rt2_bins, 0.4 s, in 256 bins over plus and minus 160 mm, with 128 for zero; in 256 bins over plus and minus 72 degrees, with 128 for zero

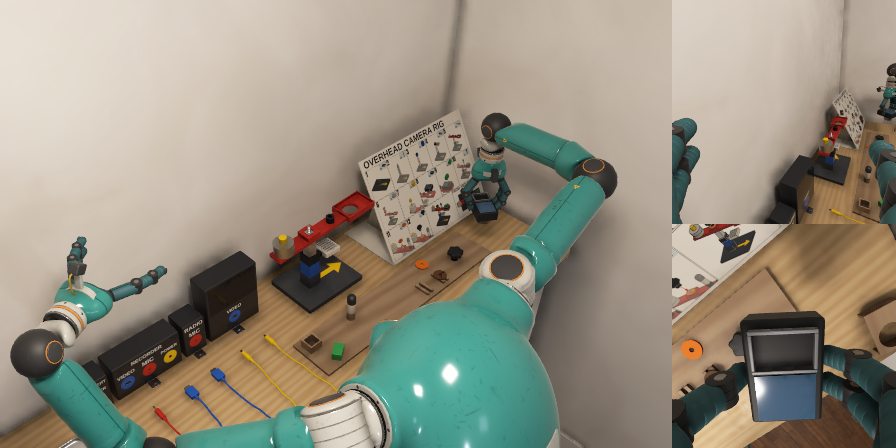R 341 -612 174, 0 -2 -100, -56 -83 2, 49, tips 0 -33 145, 12 34 147, -12 34 146. L 465 343 472, 50 -87 -7, -87 -49 -12, 126, tips 0 75 145, 12 -74 147, -12 -74 147. Base. Camera -445 738 1297, 55 -56 -62, -70 -71 2

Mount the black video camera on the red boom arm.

0 167 179 163 126 127 105 185 128 128 128 128 128 128 128 128 128 128 128 128 128 128 128 0 128 128 128 128 128 128 128 128 128 128 128 128
